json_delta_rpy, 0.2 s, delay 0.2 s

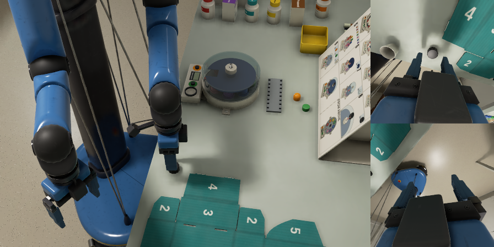R 411 -442 144, 0 0 -100, 0 -100 0, 94. L 434 -153 52, 1 0 -100, 64 -77 1, 50. Base. Camera 1046 -717 1113, -47 48 -75, 75 66 -5

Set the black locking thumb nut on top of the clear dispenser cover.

{"left": {"position": {"x": 0.0, "y": -0.1, "z": -12.0}}}
